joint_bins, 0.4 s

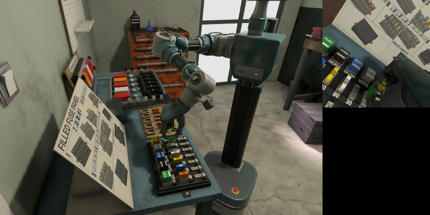R joints 99 27 -105 92 61 -90 108, 620 -90 91, 0 -1 -100, 76 -66 0, 12, tips 15 29 124, 16 67 125, 7 45 63, -10 41 56, -22 41 51. Torso joints 642. Camera 1115 226 556, -70 -51 -51, -59 81 0

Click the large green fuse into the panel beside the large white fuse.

123 116 126 112 127 133 127 0 129 128 128 128 128 128 128 128 128 128 129 127 128 129 128 128
